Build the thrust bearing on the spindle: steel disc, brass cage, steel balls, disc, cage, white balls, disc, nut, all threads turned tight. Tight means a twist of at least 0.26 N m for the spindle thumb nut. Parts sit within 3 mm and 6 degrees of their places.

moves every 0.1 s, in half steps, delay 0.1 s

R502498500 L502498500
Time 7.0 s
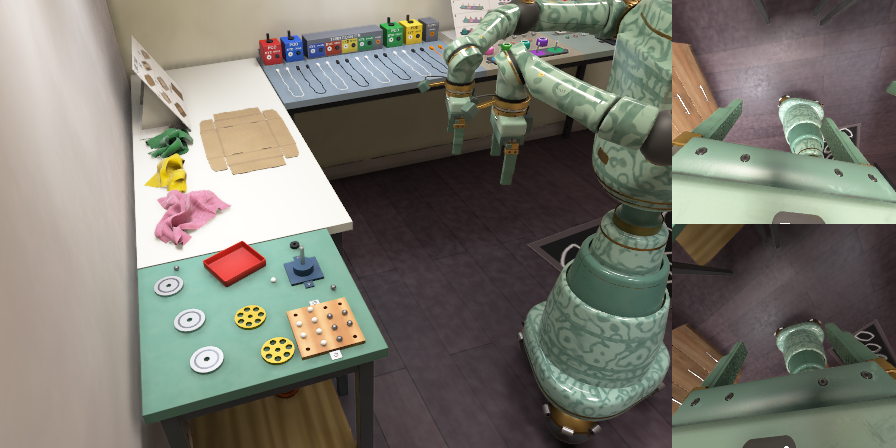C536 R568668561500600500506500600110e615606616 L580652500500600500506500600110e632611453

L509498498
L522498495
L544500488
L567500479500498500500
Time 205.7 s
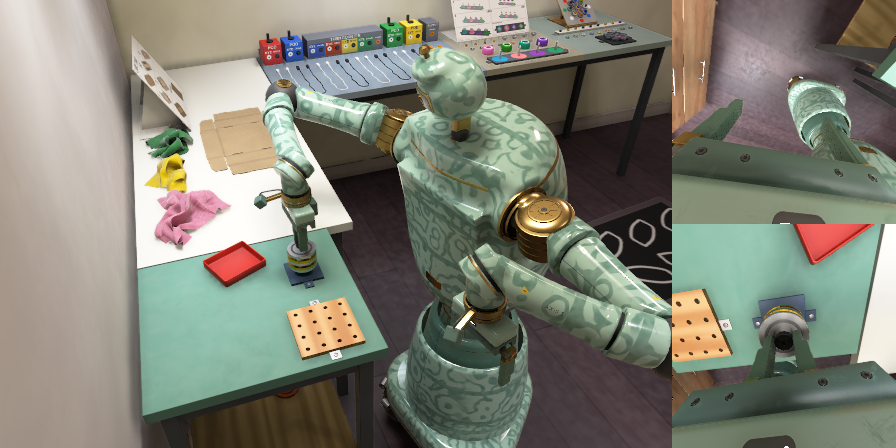C536 R469711514500600499465500594025e459644586 L557701414507600504451500587110e617660383

R502498502500536500500
R502498502500540500500
R500498502500556500500
R500498502500570500500
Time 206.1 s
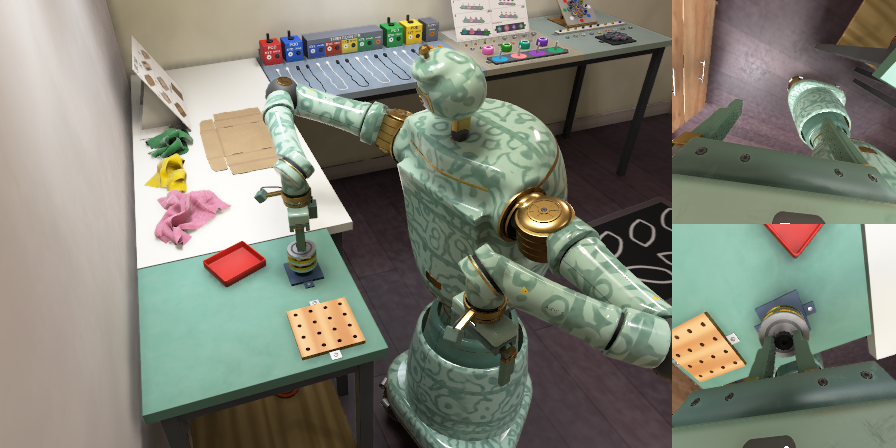C536 R469711514500600500500500600025e459641585 L556701414507600504451500587110e617660383

R500498502500562500500
R500498502500542500500
R500498502500522500500
hold
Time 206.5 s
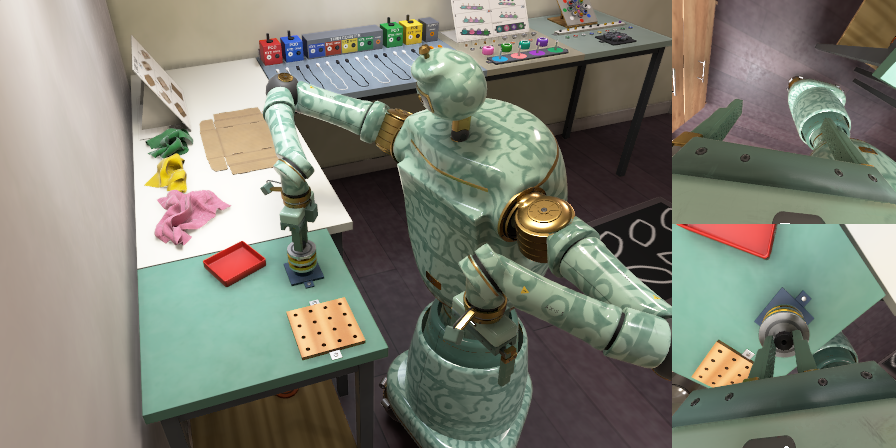C536 R469711514500600500532500595025e460639585 L557701414507600504451500587110e617660383

hold
R500498502500484500510
R500498502500464500500
R502498500500440500500
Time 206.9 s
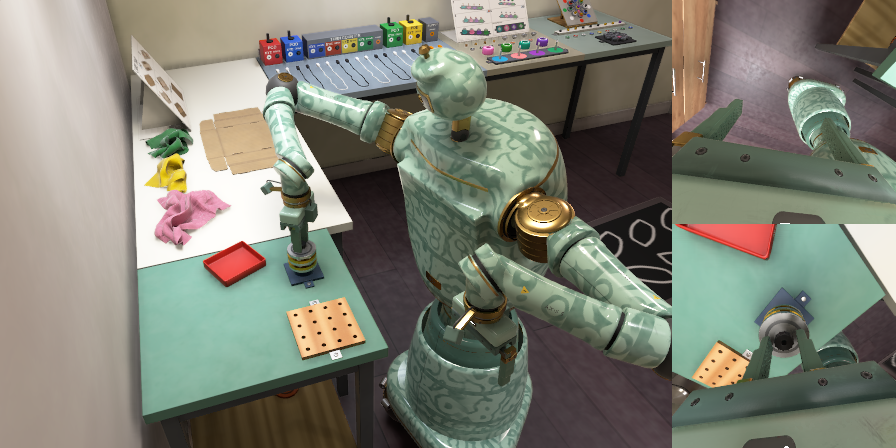C536 R469711514500600500527500596035e460639585 L557701414507600504451500587110e617660383

R502498500500420500500
R502500500500402500500
R500500500500392500500
R500500500500388502500
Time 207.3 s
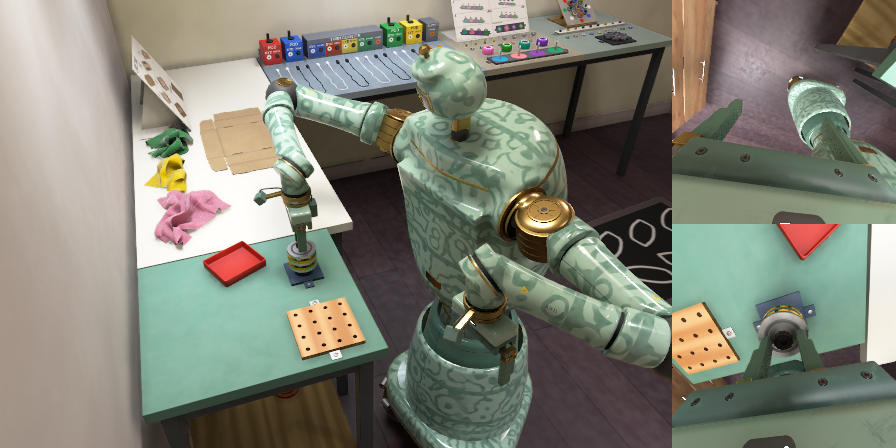C536 R469711514500600500467500594035e459643585 L556701414507600504451500587110e617660383

R500498500500388502500
R502498500502386500500
R502500500502386500500
R500500500500386500500
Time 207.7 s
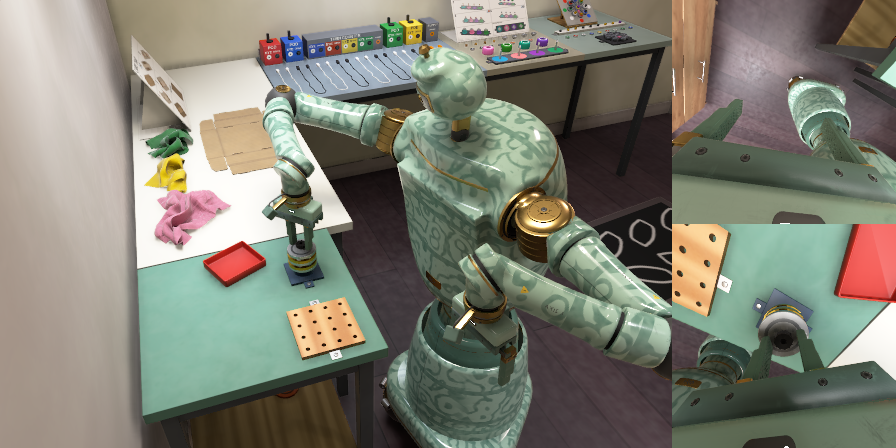C536 R469711514500600500409500541035e458648586 L557701414507600504451500587110e617660383

R500500500500388500500
R502500500500388500500
R502500500500388500500
R500498502500386500500
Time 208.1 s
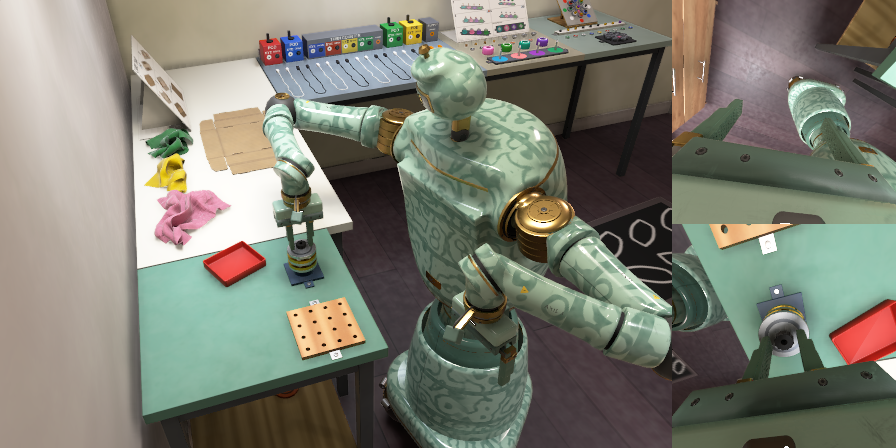C536 R469711514500600500408500461035e457653586 L557701414507600504451500587110e617660383

R500498502500386500500
R500500500500388502500
R502500500500388502500
R502500500502388500500
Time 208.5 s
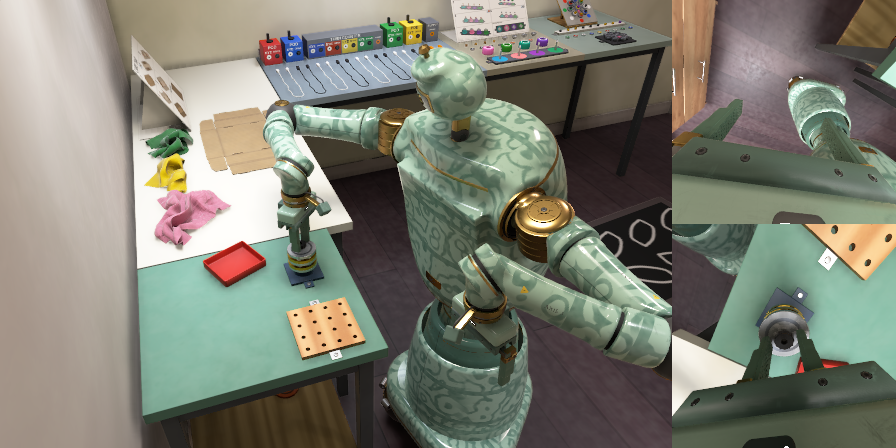C536 R469711514499600499475499403035e457660586 L556701414507600504451500587110e617660383

R502500500502386500500
R500500500500386500500
R500500500500386500500e501534496
R500498500500388500500
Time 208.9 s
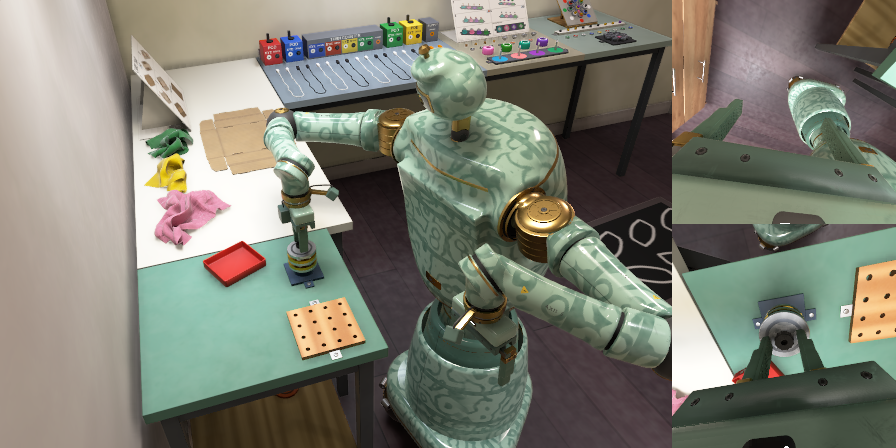C536 R469711514500600500545500411035e457664585 L557701414507600504451500587110e617660383

R502500500500388500500
R502500500500388500500
R502500500500388500500
R500498500500398500500
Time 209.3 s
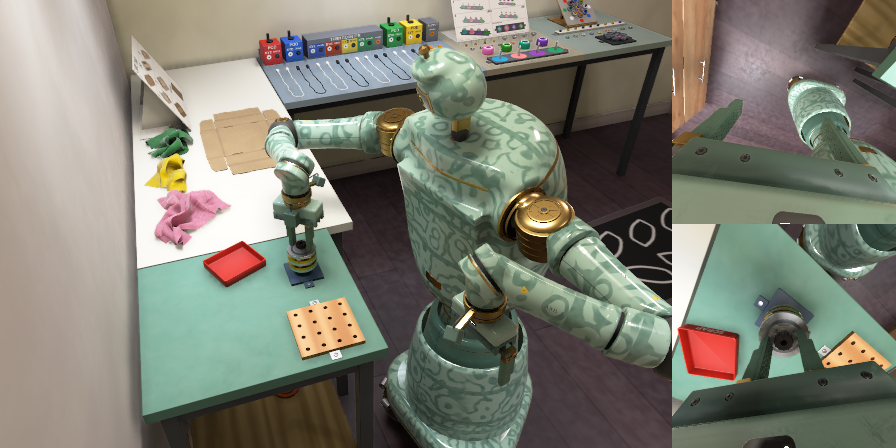C536 R469711514500600500598500481035e458672584 L557701414507600504451500587110e617660383

R500498500500412500500
R500500500500436500500
R500500502500458500500e503518494
R502500502500478500500
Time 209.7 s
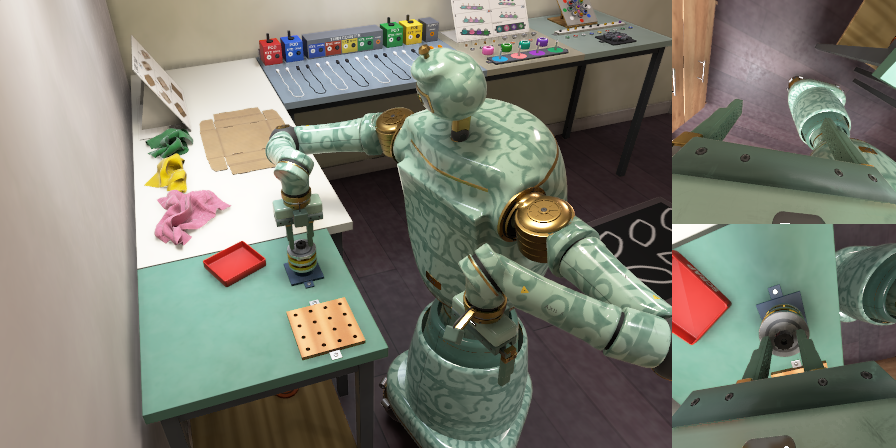C536 R469711514500600500595500530035e458676583 L557701414507600504451500587110e617660383

hold
hold
R500498500
R500498500500504500488
